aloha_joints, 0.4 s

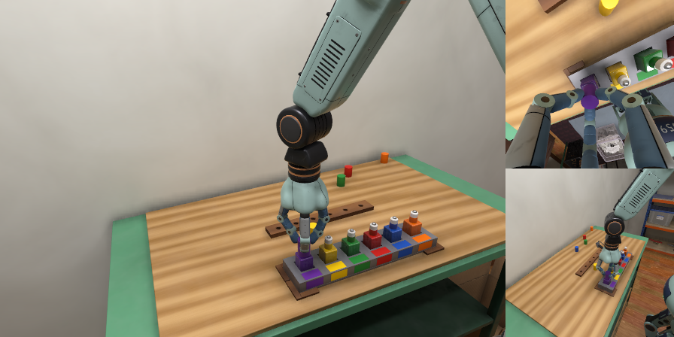R joints -22 22 123 -4 31 170, 371 147 957, 0 0 -100, -82 -57 0, 20, tips 0 -18 145, 16 9 146, -16 9 146. Torso joints 316. Base. Camera -115 401 1376, 87 -27 -42, -33 -94 -6
[-0.377, 0.378, 2.152, -0.067, 0.538, 2.967, 0.14, 0.000, -0.018, 0.145, 0.016, 0.009, 0.146, -0.016, 0.009, 0.146, 0.316, 0.000, 0.000, 0.000]

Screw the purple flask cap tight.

[-0.377, 0.374, 2.154, -0.069, 0.537, 2.846, 0.16, 0.000, -0.020, 0.146, 0.018, 0.010, 0.146, -0.017, 0.011, 0.146, 0.316, 0.000, 0.000, 0.000]
